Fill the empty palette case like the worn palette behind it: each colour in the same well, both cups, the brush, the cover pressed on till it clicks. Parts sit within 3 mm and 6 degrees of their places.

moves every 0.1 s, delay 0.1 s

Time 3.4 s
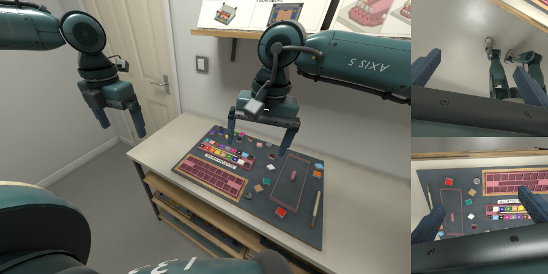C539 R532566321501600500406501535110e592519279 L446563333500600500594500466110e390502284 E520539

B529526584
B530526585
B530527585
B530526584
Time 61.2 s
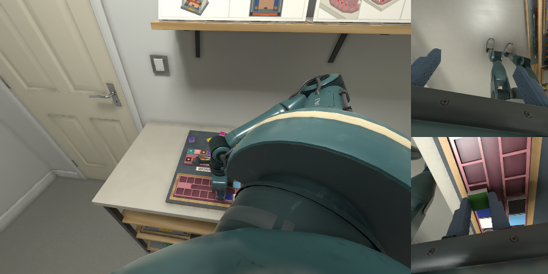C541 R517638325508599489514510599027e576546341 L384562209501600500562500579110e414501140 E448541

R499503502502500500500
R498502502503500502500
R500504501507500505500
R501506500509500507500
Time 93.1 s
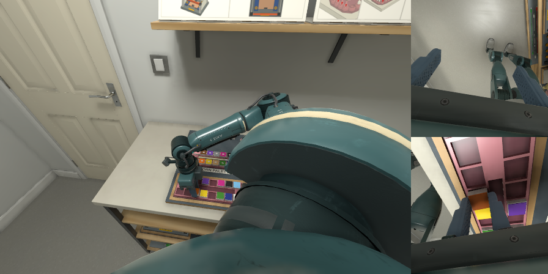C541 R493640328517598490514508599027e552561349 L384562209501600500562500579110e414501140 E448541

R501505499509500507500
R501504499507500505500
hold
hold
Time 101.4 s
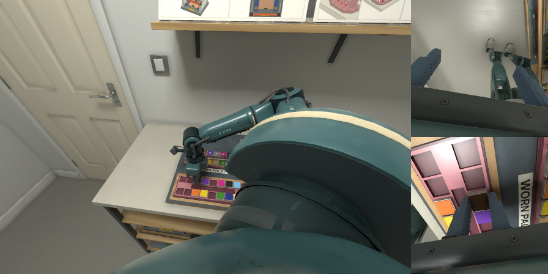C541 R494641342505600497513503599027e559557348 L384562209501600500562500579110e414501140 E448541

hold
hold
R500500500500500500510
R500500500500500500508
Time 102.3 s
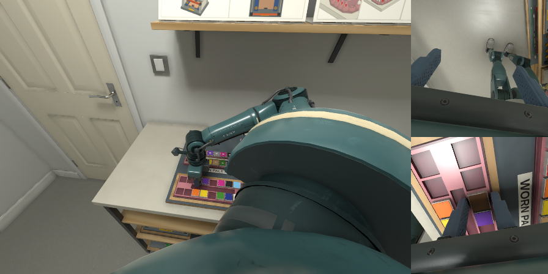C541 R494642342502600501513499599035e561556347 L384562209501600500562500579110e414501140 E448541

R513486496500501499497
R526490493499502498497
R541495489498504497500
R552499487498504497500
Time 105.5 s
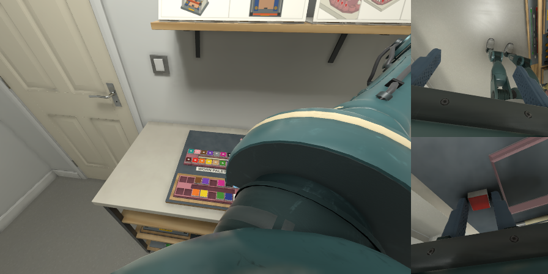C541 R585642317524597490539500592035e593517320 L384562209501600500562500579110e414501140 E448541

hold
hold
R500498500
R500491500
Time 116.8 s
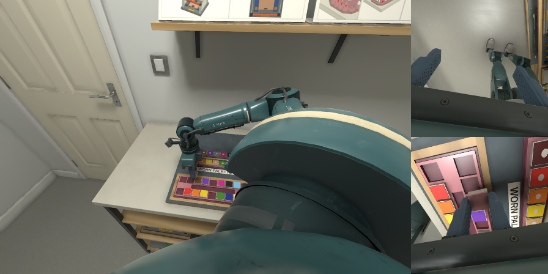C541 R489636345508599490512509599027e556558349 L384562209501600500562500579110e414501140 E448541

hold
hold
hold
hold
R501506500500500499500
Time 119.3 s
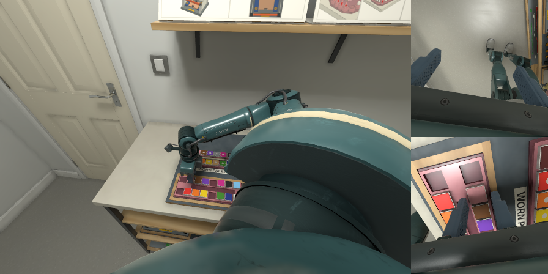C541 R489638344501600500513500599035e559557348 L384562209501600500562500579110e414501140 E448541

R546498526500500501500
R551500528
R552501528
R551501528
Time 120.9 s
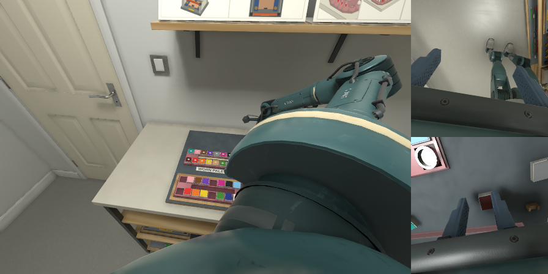C541 R568636386500600500512500599035e587533332 L384562209501600500562500579110e414501140 E448541

hold
hold
hold
R500506500
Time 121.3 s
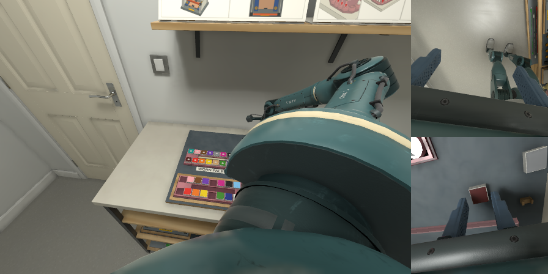C541 R571637388500600500512500599035e587534332 L384562209501600500562500579110e414501140 E448541

R501513499500499500500
R501515499
R500512500
R500507500
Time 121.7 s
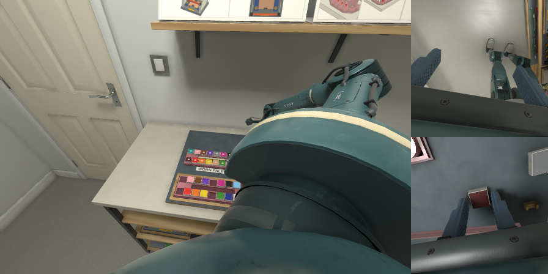C541 R571641388500600500511500599035e585536334 L384562208501600500562500579110e414501140 E448541

hold
hold
R500500500500500500465
hold
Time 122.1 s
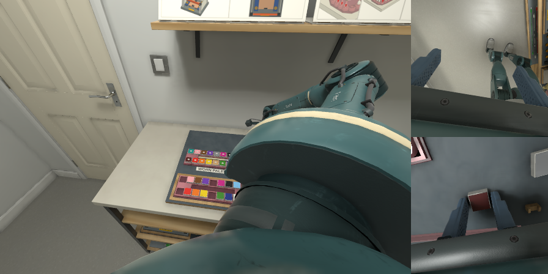C541 R571642388500600500511500599034e584537335 L384562209501600500562500579110e414501140 E448541

hold
hold
R500498500
R499491500
R497483499
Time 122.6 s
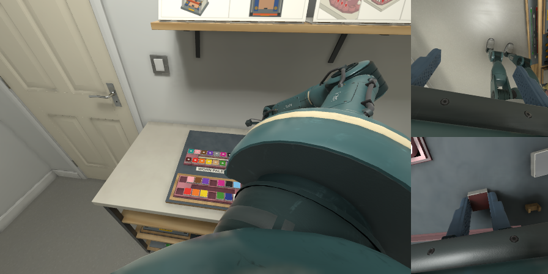C541 R571642388500600500511500599027e585537334 L384562209501600500562500579110e414501140 E448541

R489482493499500499500
R480484487
R468491480499500499500
R459497475498501499500
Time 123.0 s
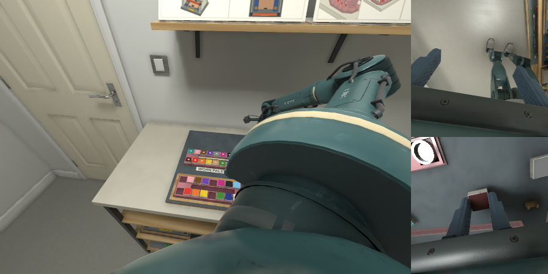C541 R567636385501600500511500599027e587533332 L384562209501600500562500579110e414501140 E448541

R454500471e499505502
R454500471498500499500
R453500471498500499500
R454501471
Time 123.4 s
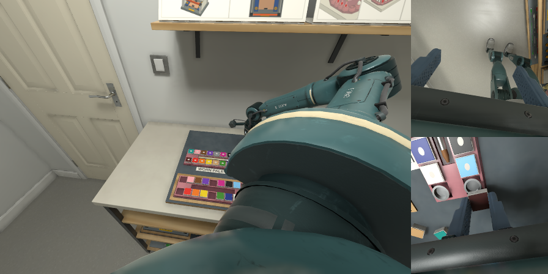C541 R549635374502600498511502599027e587533332 L384562209501600500562500579110e414501140 E448541

R454500471498501499500
R454500471
R454500472498500499500
R454500472498500499500
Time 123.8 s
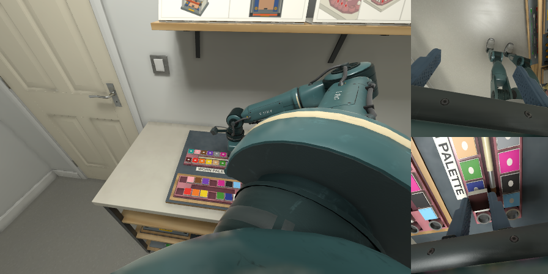C541 R529635362504600496512504599027e582538337 L384562209501600500562500579110e414501140 E448541

R454500471498500499500
R453500471498500499500
R454500471498500499500
R454499472498501499500
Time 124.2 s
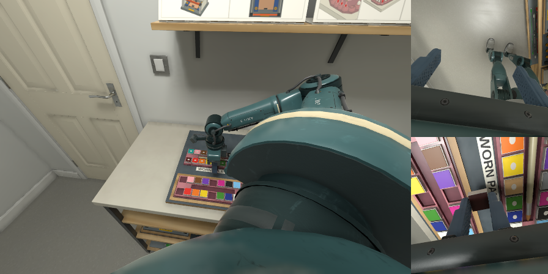C541 R510635350506600493512506599027e573547343 L384562209501600500562500579110e414501140 E448541

R454499471
R455500472499500499500
R458500474498500499500e459520509
R463500477498500499500e461515507
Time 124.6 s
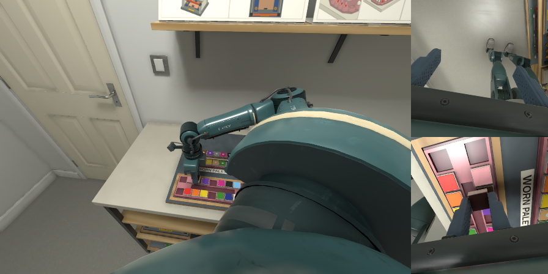C541 R491635339507599491513508599027e558558348 L384562209501600500562500579110e414501140 E448541

R471502482
R480505487499500500500
R490504494
R497502498
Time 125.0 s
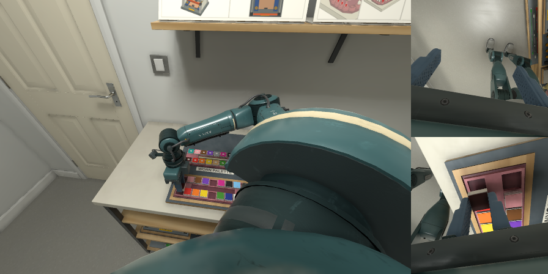C541 R478636331508599490513509599027e545563350 L384562209501600500562500579110e414501140 E448541

R500501500500500500500
hold
R500501500
R500505500
R500510500501500499500
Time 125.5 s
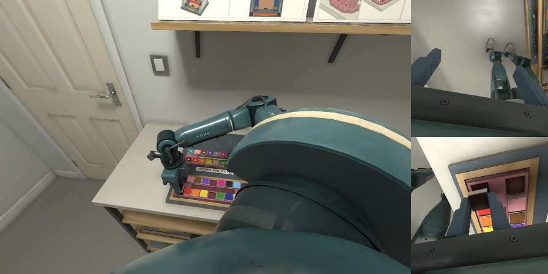C541 R477636330508599489513510599027e544564350 L384562209501600500562500579110e414501140 E448541

R500510500
R499507500
R499504502501500501500
R499503502503500503500
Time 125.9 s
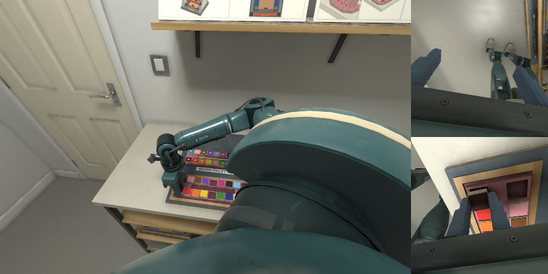C541 R477640330509599490514509599027e542565350 L384562209501600500562500579110e414501140 E448541

R500504501507500505500
R501505499509500507500
R501503499506500505500
hold
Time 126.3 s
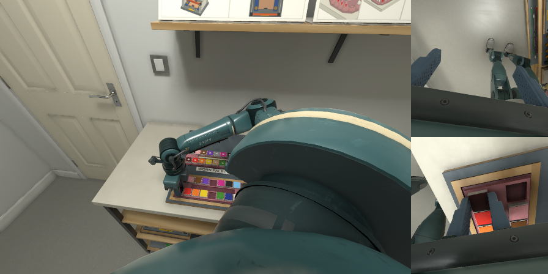C541 R477642331503600499513501599027e545566349 L384562209501600500562500579110e414501140 E448541

R500501500500501500500
hold
R500501500500500500500
R501501500500500500510
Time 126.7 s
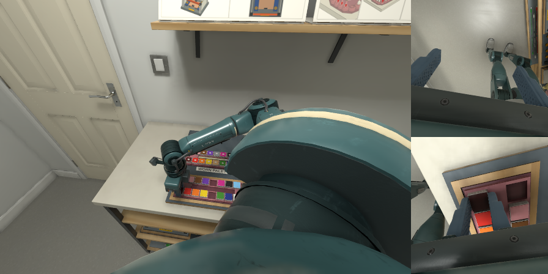C541 R477642330501600500514499599027e545566349 L384562209501600500562500579110e414501140 E448541

R500501500500500500508
hold
hold
R500498500
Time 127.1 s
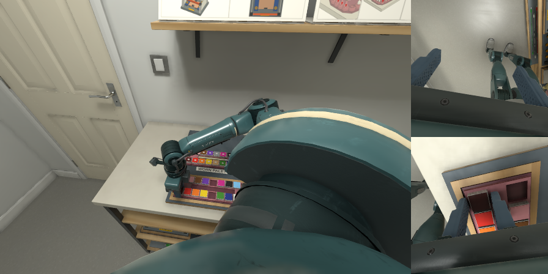C541 R477642330501600501514499599035e545566349 L384562209501600500562500579110e414501140 E448541

R501492500
R504486501
R513486504500499500500
R525489509500498500500
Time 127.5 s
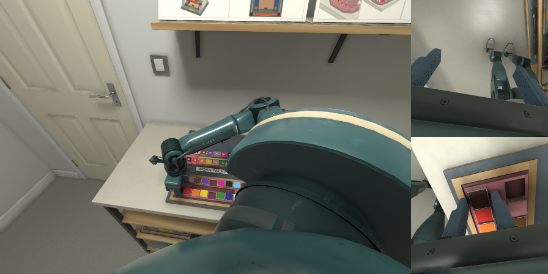C541 R478639330501600501514499599035e547564349 L384562209501600500562500579110e414501140 E448541

R540494513500497500500
R551498515500496500500
R556501515500495500500
R557501514500495500500
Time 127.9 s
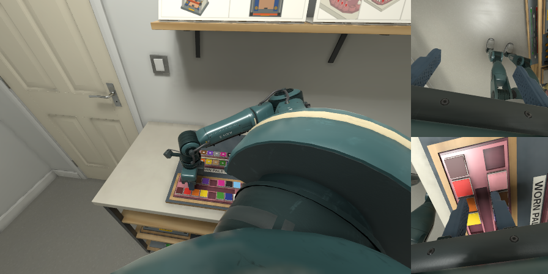C541 R493636335500600501510499600035e562556347 L384562208501600500562500579110e414501140 E448541

R557501513500496500500
R556500513500496500500
R557500511500496500500
R557500510500496500500
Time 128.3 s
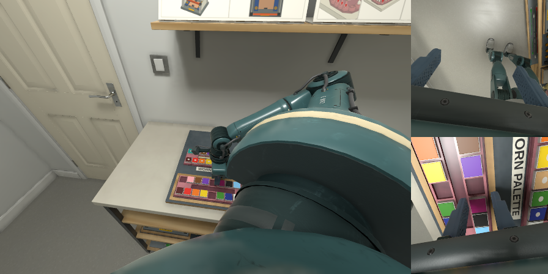C541 R517636341500600501503499600035e579541339 L384562209501600500562499579110e414501140 E448541

R557501509500496500500e523469474
R558500508500496500500
R558500507500496500500
R558500505500496499500
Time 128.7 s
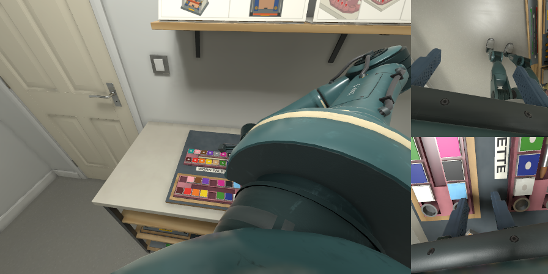C541 R540636344500600500497500600035e590527328 L384562209501600500562499579110e414501140 E448541

R553501504500496499500
R547500503500496500500
R536500502500496500500
R526501501500497500500
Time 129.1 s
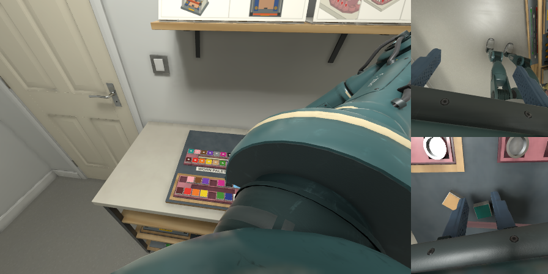C541 R563636346500600500491500600035e592517321 L384562209501600500562500579110e414501140 E448541

R514501500
hold
hold
hold
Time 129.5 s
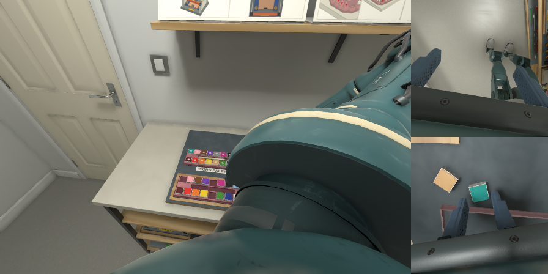C541 R570636346500600500489500599035e593516319 L384562209501600500562500579110e414501140 E448541

hold
R499507500
R498514500500499500500
R498515501
R499512500
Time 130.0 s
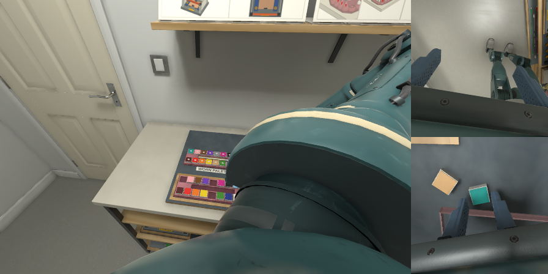C541 R570639346500600500488500599035e592518321 L384562209501600500562500579110e414501140 E448541

R500507500
hold
R500500500
R500500500500500500465
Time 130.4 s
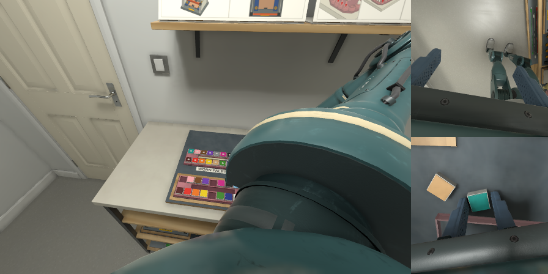C541 R569642346500600500488500599035e591520323 L384562209501600500562500579110e414501140 E448541

hold
hold
hold
R500498500
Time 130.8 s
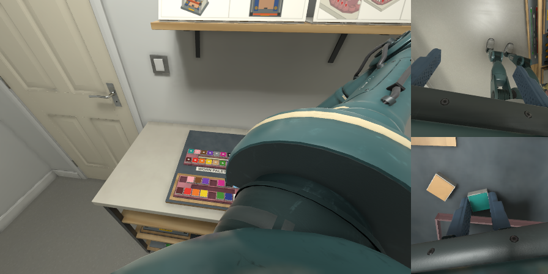C541 R569642346500600500488500599027e591520323 L384562209501600500562500579110e414501140 E448541

R499491500
R497484499e505491489
R488482497500501499500
R475485496499502499500
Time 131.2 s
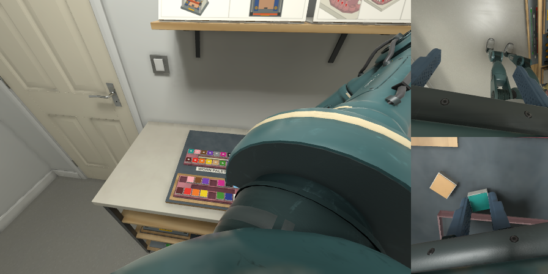C541 R569639346500600500488500599027e592518321 L384562208501600500562500579110e414501140 E448541

R461491494498503499500
R450497492498504499500
R444500492498505499500
R443500493498504499500
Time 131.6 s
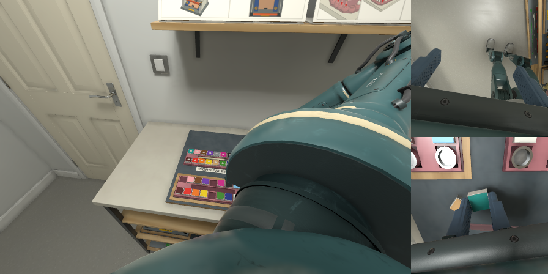C541 R554635344502600498492502600027e592520323 L384562209501600500562500579110e414501140 E448541

R444500495498504499500
R444500496498504498500
R444500497498504498500
R443499498498504499500
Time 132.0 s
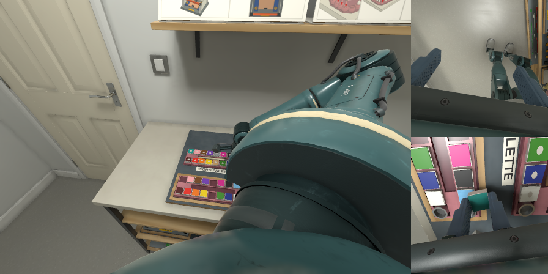C541 R530635342504600496498505600027e585533334 L384562209501600500562500579110e414501140 E448541

R444499500498504499500
R444500501499504499500
R444500502499504498500
R445500503499504498500e454530517
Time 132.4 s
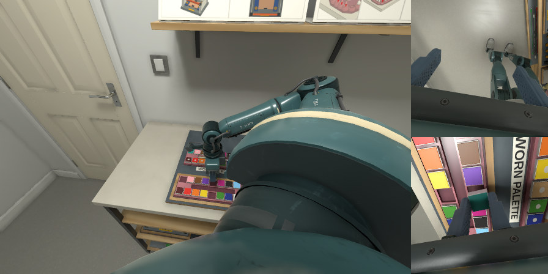C541 R507635342506600493504507600027e571549344 L384562209501600500562500579110e414501140 E448541

R448500504498504499500e454522514
R455500504499504499500e457517510
R466502503499504499500e467515505
R476505502499503499500
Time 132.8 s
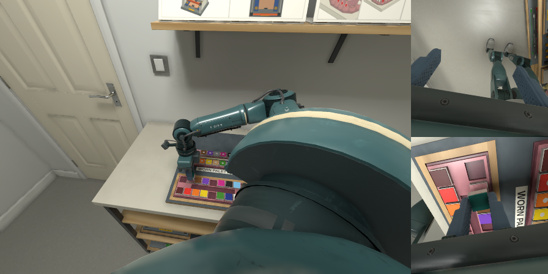C541 R485635343508599490511509599027e553559349 L384562209501600500562500579110e414501140 E448541

R487505502
hold
hold
hold
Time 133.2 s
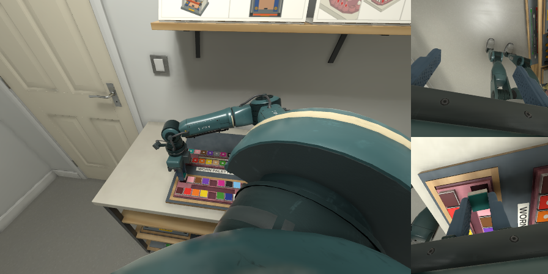C541 R479637344509599489513510599027e546563350 L384562208501600500562500579110e414501140 E448541

hold
hold
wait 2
R501505500
R502510500500501499500
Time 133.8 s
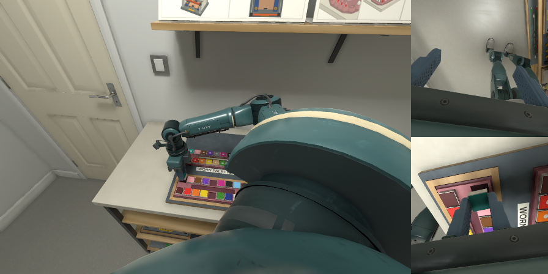C541 R479637344508599489513510599027e546563350 L384562209501600500562500579110e414501140 E448541

R501510500
R500506501501500500500
R499504502502500501500
R499503502503500502500
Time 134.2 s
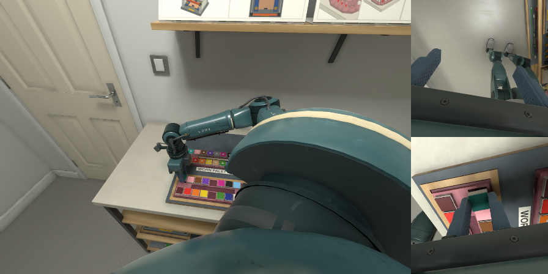C541 R479640344509599490514509599027e546564350 L384562209501600500562500579110e414501140 E448541

R500504501506500505500
R501506500509500507500
R502505500507500505500
hold
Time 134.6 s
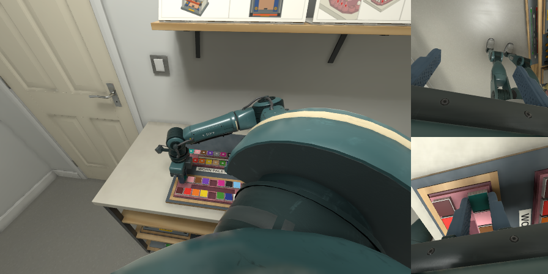C541 R479642344501600499513501599027e548564349 L384562209501600500562500579110e414501140 E448541

hold
R501501501500500499510
R501501501500500500508
R500500500500500500500
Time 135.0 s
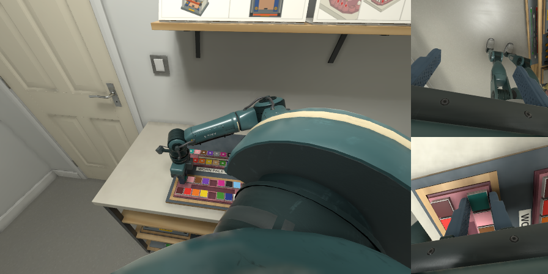C541 R479642344501600500513500599034e549564349 L384562209501600500562500579110e414501140 E448541

hold
R499498500
R500493500
R501484500500500500485
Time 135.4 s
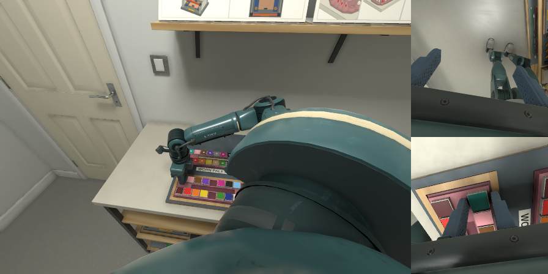C541 R479642344501600500513500599035e549564349 L384562209501600500562500579110e414501140 E448541

R503470500
R505459500
R506460499
R507469499
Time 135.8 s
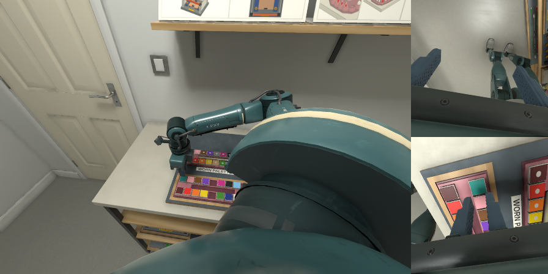C541 R480628344501600500514499599020e552559350 L384562209501600500562500579110e414501140 E448541

R505483500
R502494500
hold
hold
R501501500
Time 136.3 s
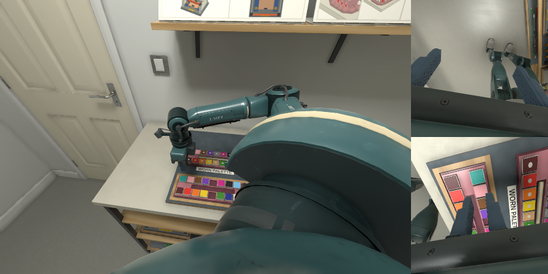C541 R482622344501600500514500599020e555556350 L384562209501600500562500579110e414501140 E448541

R505502502500501499500
R512505505499503498500
R521508509498506498500e514490497
R530510513497509497500e520487495
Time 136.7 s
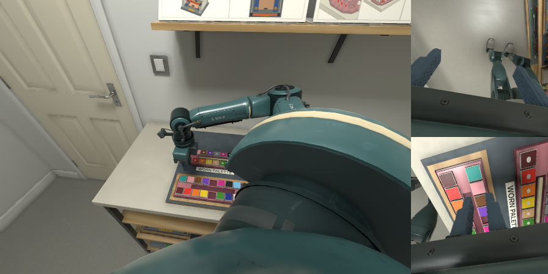C541 R485623345503600499516500599020e557555349 L384562209501600500562500579110e414501140 E448541

R539512515496512496500e526486492
R548514516496515496500e529484489
R557514517496518496500e534480485
R564512517496521496500
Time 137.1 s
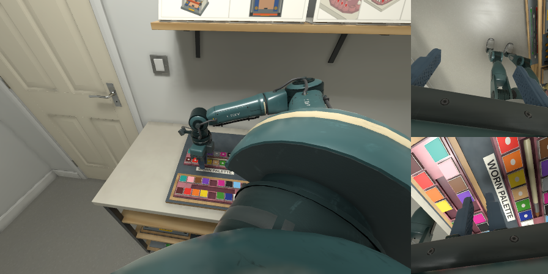C541 R503628352507599493535504594020e567549346 L384562208501600500562499579110e414501140 E448541

R571511515496523497500
R576510512497526498500e538476472 Le500500501
R581508508498528498500e538477467
R583505503499529499500e537477462
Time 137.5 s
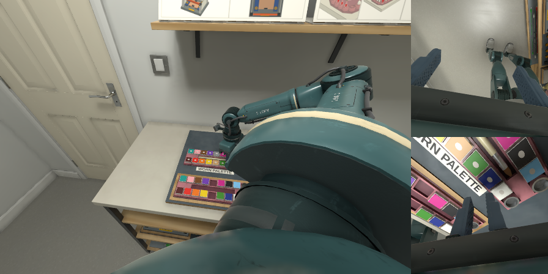C541 R534633357507599485566507575020e582539336 L384562209501600500562500579110e414501140 E448541

R586503498501531499500e533476459
R585501493503531499500e529476457
R583498487504530499500e525480456
R579496483504530499500e522482454
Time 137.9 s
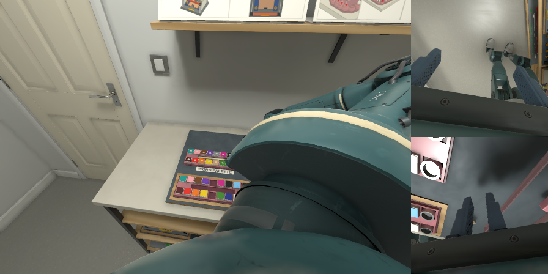C541 R569634355501599485592505540020e596530320 L384562208501600500562499579110e414501140 E448541

R574496478505529499500
R568496475506526498500
R559495474506523498500
R550496475505519498500
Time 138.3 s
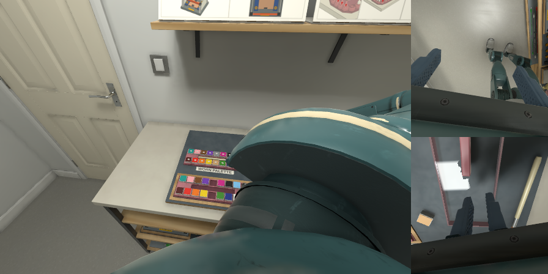C541 R599632345498600493600502500020e604522301 L384562209501600500562500579110e414501140 E448541

R541496478504516498500
R530497482503512498500
R520498487502508499500
R510499493501505499500
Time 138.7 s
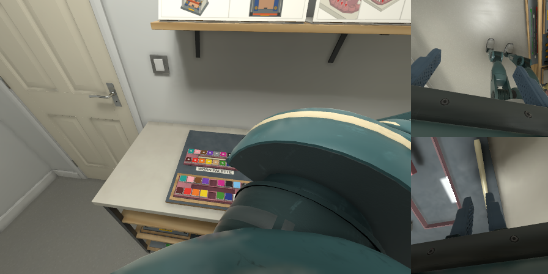C541 R614630337499600499598500479020e606520289 L384562209501600500562500579110e414501140 E448541

R504500497
hold
R500500500
hold
R499505500
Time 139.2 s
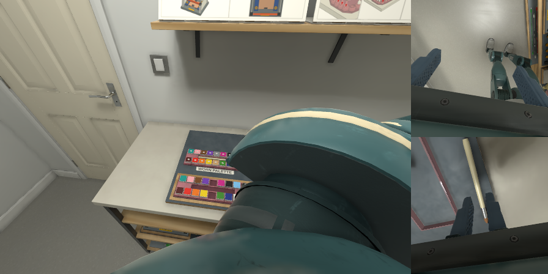C541 R616630335500600500597500476020e607519287 L384562209501600500562500579110e414501140 E448541

R497516498500499500500
R497525497
R498525498
R499520499
